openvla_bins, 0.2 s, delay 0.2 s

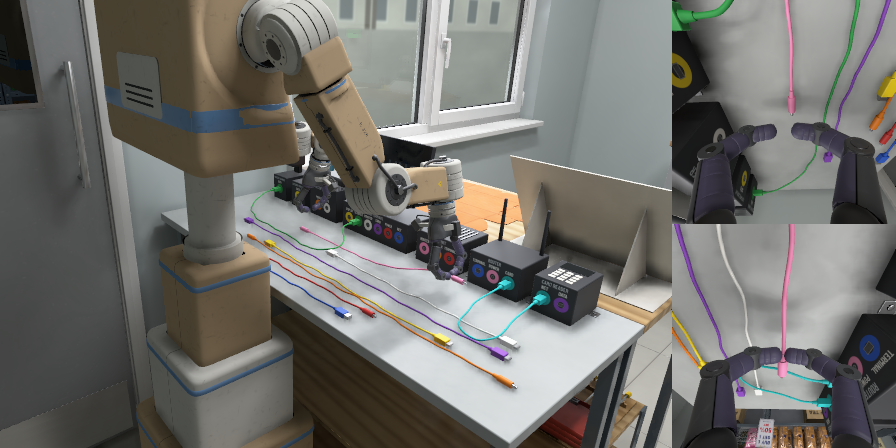R 256 123 1154, 15 97 17, 76 -22 61, 1, tips 0 -10 130, 0 8 130. L -76 -37 1509, -19 83 53, -76 22 -62, 14, tips 0 16 130, 0 -15 130. Base. Camera 1373, 2 -93 -36

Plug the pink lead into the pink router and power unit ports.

128 129 127 128 128 128 1 128 128 128 128 128 128 128 128 127 128 128 128 29 128 128 128 128 128 128 127 81 128
